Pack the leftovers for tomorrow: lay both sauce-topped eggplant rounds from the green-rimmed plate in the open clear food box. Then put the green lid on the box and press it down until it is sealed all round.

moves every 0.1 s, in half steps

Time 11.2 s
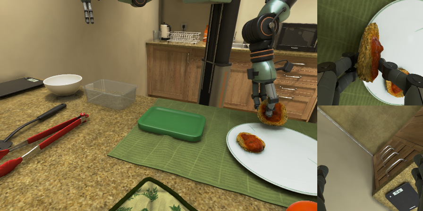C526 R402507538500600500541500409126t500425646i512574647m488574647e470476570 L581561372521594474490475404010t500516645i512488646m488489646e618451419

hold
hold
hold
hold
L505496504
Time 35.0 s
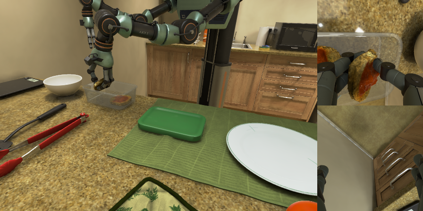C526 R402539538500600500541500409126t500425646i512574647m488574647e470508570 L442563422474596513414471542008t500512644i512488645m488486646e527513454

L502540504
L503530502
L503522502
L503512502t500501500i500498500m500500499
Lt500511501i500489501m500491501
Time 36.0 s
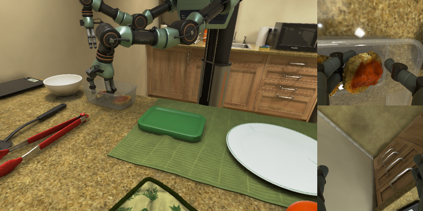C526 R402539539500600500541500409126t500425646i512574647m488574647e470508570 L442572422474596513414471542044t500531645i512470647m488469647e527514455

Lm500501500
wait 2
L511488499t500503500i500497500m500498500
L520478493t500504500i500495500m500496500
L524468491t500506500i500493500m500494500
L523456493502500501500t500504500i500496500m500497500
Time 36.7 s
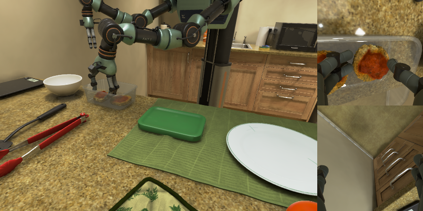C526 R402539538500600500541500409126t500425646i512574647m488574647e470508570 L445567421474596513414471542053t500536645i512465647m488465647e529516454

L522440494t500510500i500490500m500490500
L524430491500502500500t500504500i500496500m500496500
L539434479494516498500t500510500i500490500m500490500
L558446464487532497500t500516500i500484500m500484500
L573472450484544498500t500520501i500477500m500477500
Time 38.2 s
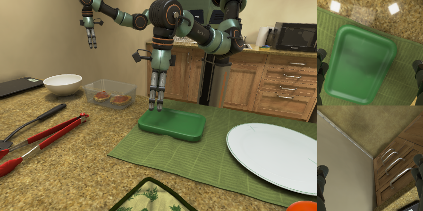C526 R402539538500600500541500409126t500425646i512574647m488574647e470508570 L501557383493600499512502599126t500576645i512426647m488426646e565521431

L572522459492550491500
L556518470493538492500
L539512479495526494500
L520504490
L507500500498504499500
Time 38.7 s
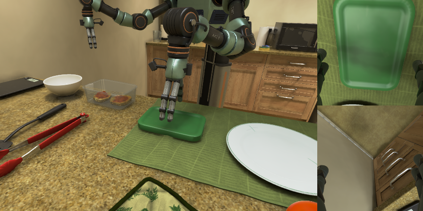C526 R402539538500600500541500409126t500425646i512574647m488574647e470508570 L512561377498600496536505593126t500576645i512426647m488426646e574520428

hold
hold
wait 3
L499496504
hold
hold
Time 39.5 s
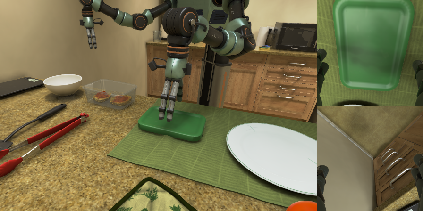C526 R402539538500600500541500409126t500425646i512574647m488574647e470508570 L511561377498600495537505593126t500576645i512426647m488426646e574520428

hold
Lt500501499i500498499m500498499
Lt500508496i500491496m500491496
Lt500518488i500481489m500481489
Lt500523484i500476485m500476485
Lt500518485i500480486m500480486
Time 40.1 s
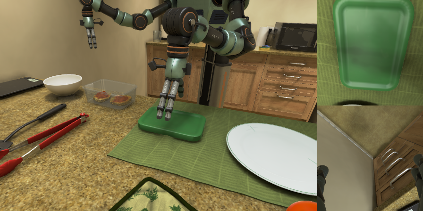C526 R402539538500600500541500409126t500425646i512574647m488574647e470508570 L511561377498600495537505593126t500595632i512405635m488405635e574520428

hold
hold
hold
hold
L503516502t500492508i500510506m500510506
L502534501t500488510i500513508m500513508
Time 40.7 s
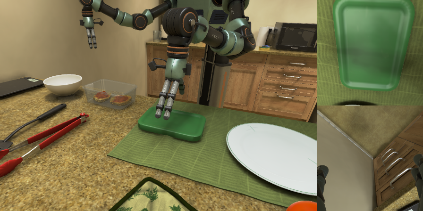C526 R402539538500600500541500409126t500425646i512574647m488574647e470508570 L511562377498600495537505593126t500600628i512400631m488400630e574520428

L502544501t500489509i500512507m500512507
L502540501i500503502m500504503
L502538504t500500501i500502501
L502532504t500497502i500504503m500503502
L502518504t500499500i500502501m500502501
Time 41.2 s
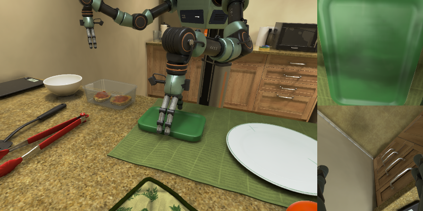C526 R402539538500600500541500409126t500425646i512574647m488574647e470508570 L511574377498600496537505593126t500590636i512411637m488410637e574523431

hold
Lt500501500
Lt500498502i500504503m500504503
Lt500489508i500511508m500512508
Lt500487508i500512507
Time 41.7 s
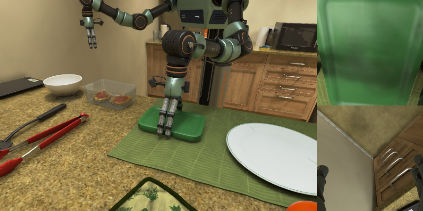C526 R402539538500600500541500409126t500425646i512574647m488574647e470508570 L512574377498600495537505593126t500583641i512418642m488418642e574524431

Lt500487506i500513506m500512506
Lt500489503i500512503m500512503
Lt500495502i500506502m500506502
Lt500486505i500511504m500511504
Lt500477508i500516506m500516506
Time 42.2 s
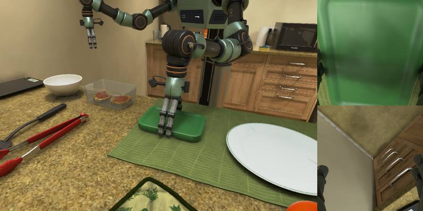C526 R402539538500600500541500409126t500425646i512574647m488574647e470508570 L512574377498600495537505593126t500578643i512424644m488424645e574524431

Lt500477507i500517506m500517506
Lt500475507i500521507m500521507
hold
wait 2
L502478501
L502456501
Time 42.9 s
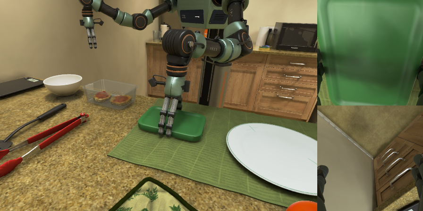C526 R402539538500600500541500409126t500425646i512574647m488574647e470508570 L512573377498600495537505593126t500576644i512423645m488423645e574523431

L500428500
L498416506
L479418521
L455430536498502503500
L432456549494502505500
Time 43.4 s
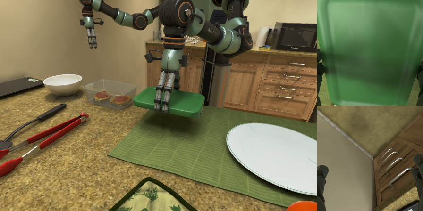C526 R402539538500600500541500409126t500425646i512574647m488574647e470508570 L507554380497600495537506593126t500576644i512423645m488423645e570519429

L421480558492502507500
L416494564494504505500
L420494565495504506500
L421496568
L423496564499502504500
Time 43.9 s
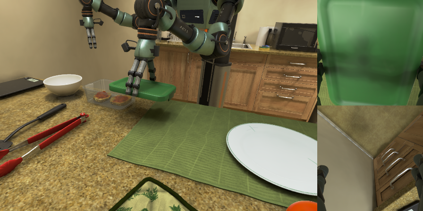C526 R402539538500600500541500409126t500425646i512574647m488574647e470508570 L485552396492599490539512591126t500576644i512423645m488423645e553525440

L423498564502504501500
L423500567505504496500
L422500569508504493500
L421498568506502492500
L429498559505502494500
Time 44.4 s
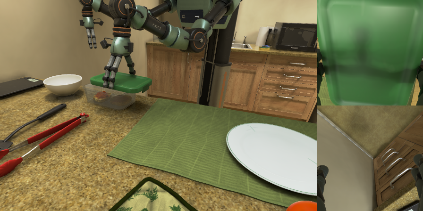C526 R402540538500600500541500409126t500425646i512574647m488574647e470508570 L465552413495600495542507591126t500576644i512423645m488423645e534520453

L436496554504502495500
L454496540501502498500
L468496528
L487498513
hold
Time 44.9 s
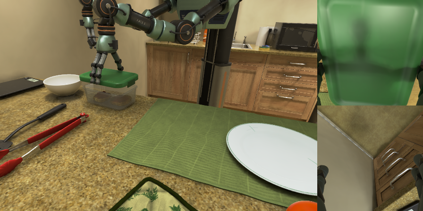C526 R402540539500600500541500409126t500425646i512574647m488574647e470508570 L453552423498600496543505590126t500576644i512423645m488423645e524514459

L503498500
hold
L502500501
L504514501
L504528501
L506530502
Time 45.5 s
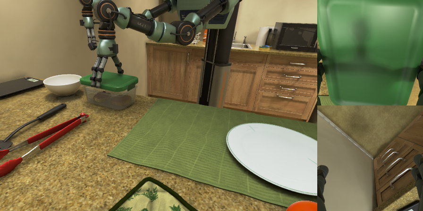C526 R402539539500600500541500409126t500425646i512574647m488574647e470508570 L453557422497600496543505590126t500576644i512423645m488423645e525515459

L504522501499500502500
L504516501
L503514502
L502512501
L502512501
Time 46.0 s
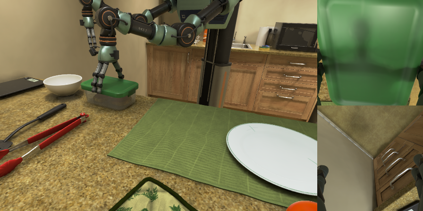C526 R402539539500600500541500409126t500425646i512574647m488574647e470508570 L453561422497600496543505590126t500576644i512423645m488423645e526516460

hold
hold
hold
L503506502
L503514502
L503520502
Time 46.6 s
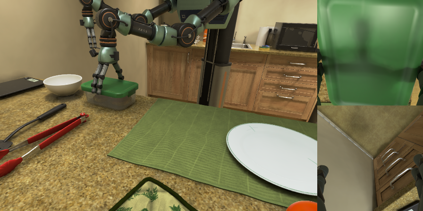C526 R402539539500600500541500409126t500425646i512574647m488574647e470508570 L453562422496600495543506590126t500577644i512423645m488423645e526517460

L504526501
L504532501
L504536501
L504534501
L504534501
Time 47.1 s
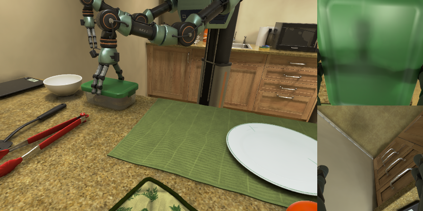C526 R402539539500600500541500409126t500425646i512574647m488574647e470508570 L453563422495600495543507590126t500577644i512423645m488423645e526516460

hold
hold
L504524501
L504512501
L504502501
L504494501
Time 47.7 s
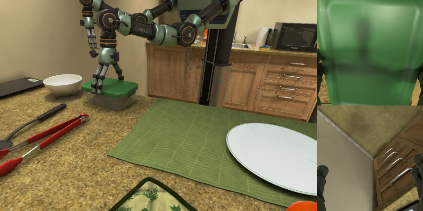C526 R402540539500600500541500409126t500425646i512574647m488574647e470508570 L453562422496600495543506590126t500577644i512423645m488423645e526517460

L504486501
L505480504
L503480502
hold
hold
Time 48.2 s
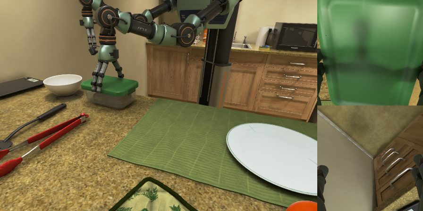C526 R402539538500600500541500409126t500425646i512574647m488574647e470508570 L453560422497600496543505590126t500577644i512424645m488424645e526516460

hold
hold
L503502502
L503506502
L503508502
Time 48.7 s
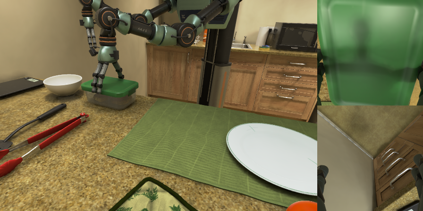C526 R402539538500600500541500409126t500425646i512574647m488574647e470508570 L453561422497600496543505590126t500577644i512424645m488424645e526517460

L503508502t500481506i500515505m500515505
Lt500494503i500505502m500505502
Lt500501500i500499500m500499500
Lt500502500i500498499m500498499
Lt500502499i500497498m500497498
Lt500502498i500497497m500497497
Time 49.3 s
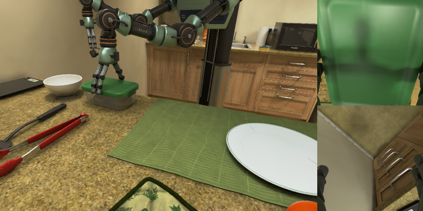C526 R402539539500600500541500409126t500425646i512574647m488574647e470508570 L453562422497600495543506590126t500581642i512421644m488421644e526517460

Lt500511492i500489492m500489492
Lt500516487i500484489m500484489
Lt500512491i500488492m500488492
Lt500505496i500494496
L502494501
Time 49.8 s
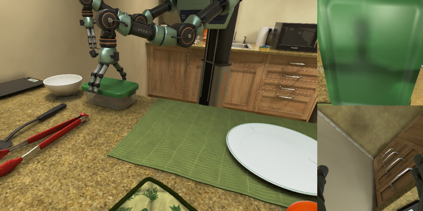C526 R402539539500600500541500409126t500425646i512574647m488574647e470508570 L453562422497600496543505590126t500596631i512406634m488406634e526517460

L503474500
L504452501
L512430507
L520422513
L523432513
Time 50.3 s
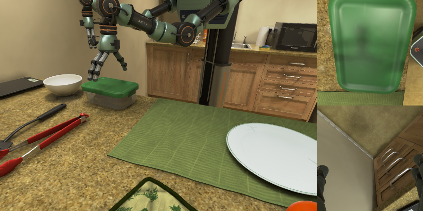C526 R402540539500600500541500409126t500425646i512574647m488574647e470508570 L455550423496600495543506590126t500595631i512406634m488406633e526516460

L521454511
L514480505
L506492502
hold
hold
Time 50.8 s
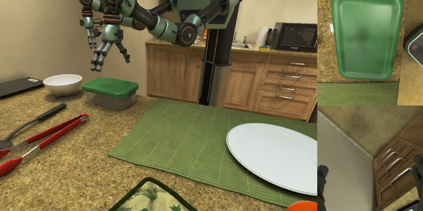C526 R402540539500600500541500409126t500425646i512574647m488574647e470508570 L457544424497600496543505590126t500595631i512406634m488406633e526516459

hold
hold
hold
hold
hold
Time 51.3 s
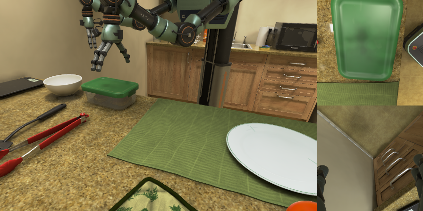C526 R402539539500600500541500409126t500425646i512574647m488574647e470508570 L458544424497600496543505590126t500595631i512406634m488406633e526516459

hold
hold
hold
hold
hold
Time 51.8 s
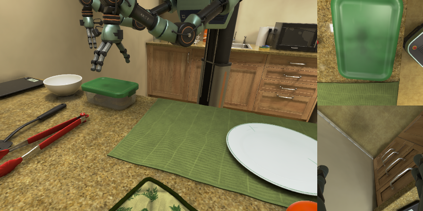C526 R402539539500600500541500409126t500425646i512574647m488574647e470508570 L457544424497600496543505590126t500595631i512406634m488406633e526516459

done
